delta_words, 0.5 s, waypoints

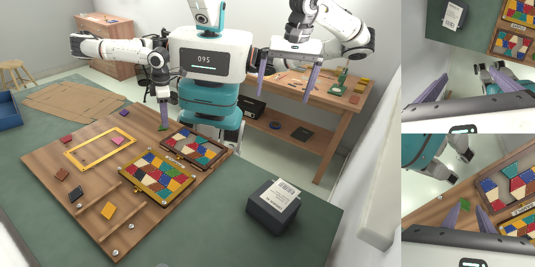R -136 544 788, 0 100 -1, 22 -1 -97, 47. L 257 342 647, 0 100 0, -96 0 27, 128. Base. Camera 602, 1 61 79, 100 -2 0

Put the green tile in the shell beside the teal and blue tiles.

R left 8 down 12 away 10 ccw 1 L right 0 tipaway 0 B500500500
